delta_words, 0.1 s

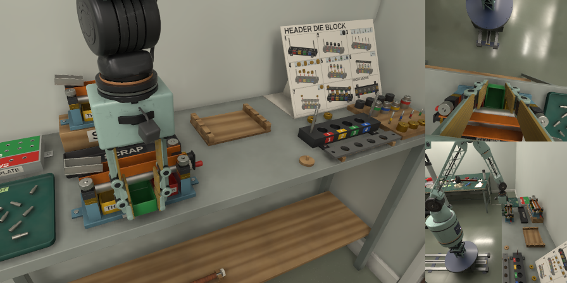R -123 423 414, 0 100 0, -91 0 -41, 49. Base. Camera 472, 2 56 83, 100 -3 0

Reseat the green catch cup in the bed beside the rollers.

R right 10 up 2 near 24 tipaway 0 close 5 B500500500
